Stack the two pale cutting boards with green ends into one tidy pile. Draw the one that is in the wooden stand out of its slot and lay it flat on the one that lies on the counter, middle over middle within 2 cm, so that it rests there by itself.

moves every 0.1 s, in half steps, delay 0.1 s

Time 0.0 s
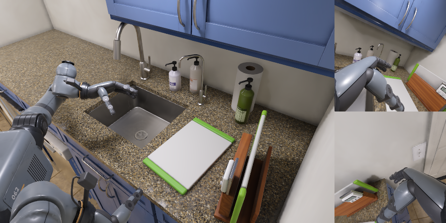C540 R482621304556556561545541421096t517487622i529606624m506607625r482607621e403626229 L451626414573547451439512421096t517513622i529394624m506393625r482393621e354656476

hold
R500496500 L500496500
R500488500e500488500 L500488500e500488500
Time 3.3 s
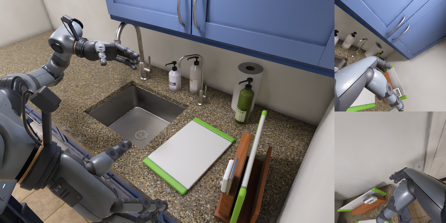C540 R482580304556556561545541421096t517487622i529606624m506607625r482607621e403585229 L459578407554500416421467449093t517506624i529398625m506396625r482398621e360631471

L534470489417532501500t500491502i500505502m500503501r500504500
L535468496415532502500t500499500i500503500m500504500
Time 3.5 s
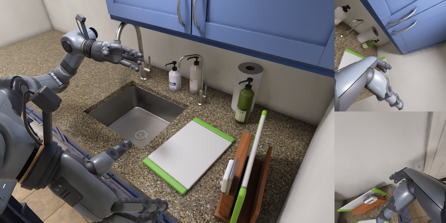C540 R482580304556556561545541421096t517487622i529606624m506607625r482607621e403585229 L462574406544473414416453472089t517504624i528401626m506397625r483400621e365639467

L537470500414532504500t500494501i500502500m500503500r500503500
L540472506415532505500t500504499i500497499r500502500
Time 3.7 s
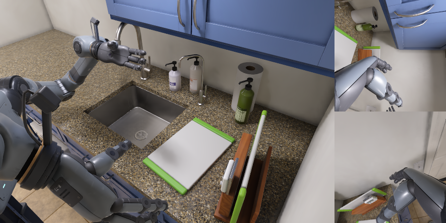C540 R482580304556556561545541421096t517487622i529606624m506607625r482607621e403585229 L466569406534446423415447500084t517502625i528403626m506400625r483402621e371647460

L542476509416532509500t500500499i500502499m500505500r500503500
L547480513418532511500i500502499r500503500
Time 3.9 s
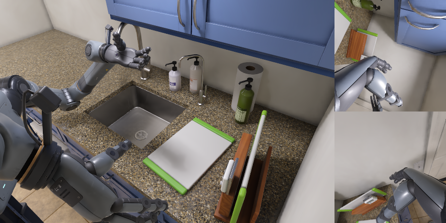C540 R482580304556556561545541421096t517487622i529606624m506607625r482607621e403585229 L470566408528425440419448527085t517503625i528402625m506401625r483403621e378654452

L551484515418532514500i500503500m500505500r500504500
L556490515418532516500t500498500i500503500m500503500
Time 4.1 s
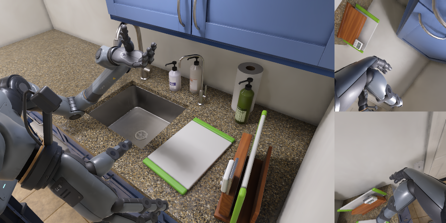C540 R482580304556556561545541421096t517487622i529606624m506607625r482607621e403585229 L476563410526411463426457552081t517502624i528404625m506405625r483405621e385660442

L561496516418532519500t500494501i500505501r500504500
L566502516419532523500t500499500i500501500m500502500r500502500
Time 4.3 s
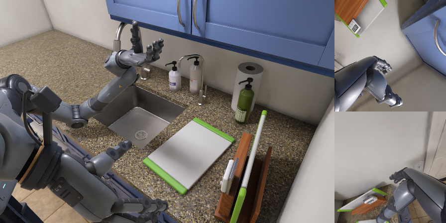C540 R482580304556556561545541421096t517487622i529606624m506607625r482607621e403585229 L483563413530405489437472572077t517500624i528407625m506407625r483407621e390662432

L572506513421534525500t500498500i500503500m500504500r500504500
L579514506422534526500t500499499m500504500e539498442
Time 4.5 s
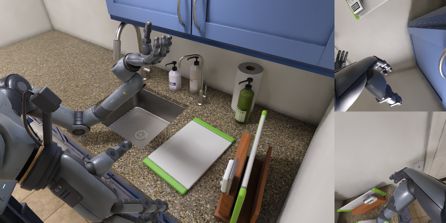C540 R482580304556556561545541421096t517487622i529606624m506607625r482607621e403585229 L492563415539409513449490586075t517499624i528408625m506408625r483409621e395663423

L585522501423534531500i500503500m500505500r500504500
L588530492425534535500t499498500i500503500
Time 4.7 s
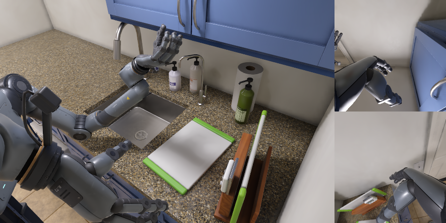C540 R482580304556556561545541421096t517487622i529606624m506607625r482607621e403585229 L499565416548417528458506591072t517498624i528410625m506410625r484411621e397663420

L591534484426534539500t499496500i500503500m500504500r500504500
L594540472430534543500i500503500
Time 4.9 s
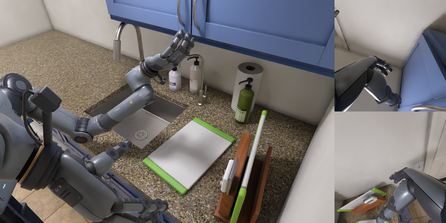C540 R482580304556556561545541421096t517487622i529606624m506607625r482607621e403586229 L512571415567440544470533590067t517496624i527412625m506413625r484413621e404660412

L592544465432534545500t500497500i500503500m500504500r500504500
L588548455435532548500t500497500i500503500
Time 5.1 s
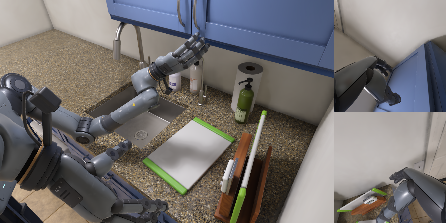C540 R482580304556556561545541421096t517487622i529606624m506607625r482607621e403586229 L523576411581465547474551582063t517494624i527414625m506415625r484415621e408657410

L584552445440530550500t500496500i500503500m500504500r500503500
L577552438447528552500i500503500
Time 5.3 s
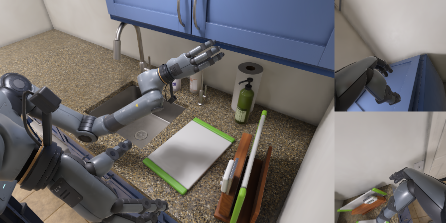C540 R482580304556556561545541421096t517487622i529606624m506607625r482607621e403586229 L533583404591492542473564572059t517492624i527415625m506417625r484417621e413653410

L570552431452528553500t500496500i500504500m500504500r500504500e546444536
L564554426454526556500t500496500i500504500e549438533
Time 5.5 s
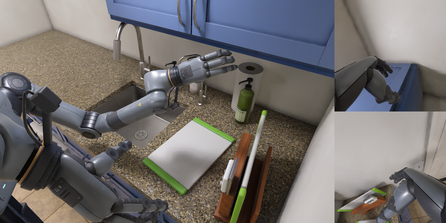C540 R482580304556556561545541421096t517487622i529606624m506607625r482607621e403585229 L541590395594517531467570563055t517490624i527417625m506419625r484419621e418647413

L559556425459522558500t500496500i500504500r500503500e548436509
L550556417463522562500t500496500i500503500m500501500e548428495
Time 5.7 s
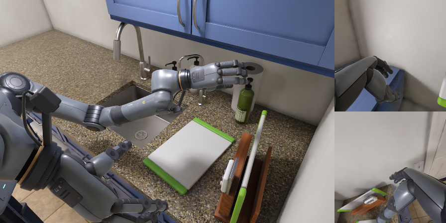C540 R482580304556556561545541421096t517487622i529606624m506607625r482607621e403586229 L548598386589542518456571554051t517487624i527420625m506421625r485421621e423641413

L542554414467520563500t500494499i500504499m500503499e547418490
L530552417473516563500t501488498i499507499m500504499e544414479
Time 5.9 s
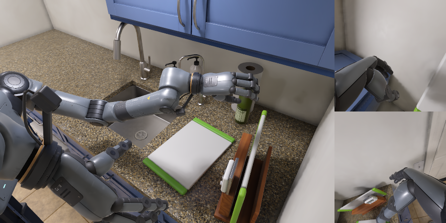C540 R482580304556556561545541421096t517487622i529606624m506607625r482607621e403586229 L551603378581558508446568550048t517486624i526421625m506421625r485421621e426637412

L522546425478512558500t501500500i500500499m500499500e540410475
L513536439486510548500t500503500i500498500m500498500e530416476
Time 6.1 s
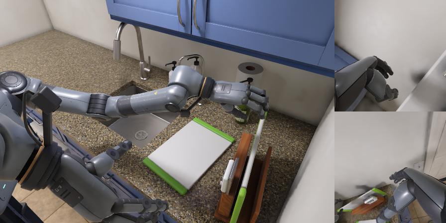C540 R482580304556556561545541421096t517487622i529606624m506607625r482607621e403586229 L554611366561579495432556547038t517479623i526426624m506424624r485422621e432622408

L509526460491506537500e523426475
L503512483494502520500e511460483
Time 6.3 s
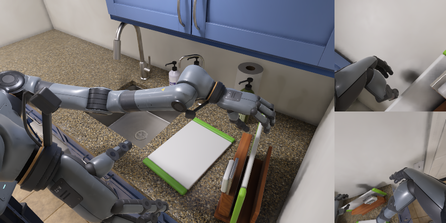C540 R482580304556556561545541421096t517487622i529606624m506607625r482607621e403586229 L555615360548587491425547547045t517483623i526423624m506422624r485422621e435614405

L500500500497500506500e504486499
hold
